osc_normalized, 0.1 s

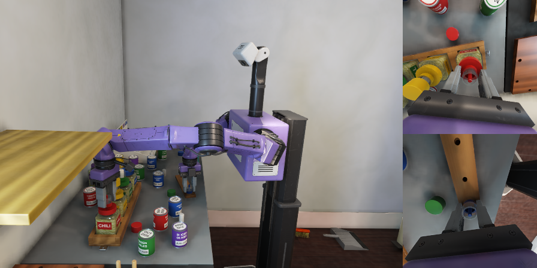R 338 2 32, 0 0 -100, -99 -15 0, 31. L 651 296 141, 0 0 -100, 46 89 0, 42. Base. Camera 476 1222 627, -15 -95 -26, -99 14 4

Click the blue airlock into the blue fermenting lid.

[0.000, 0.000, 0.000, 0.000, 0.000, 0.000, 0.57, 0.001, 0.000, 0.012, 0.000, 0.000, 0.000, 0.11, 0.000, 0.000, 0.000]
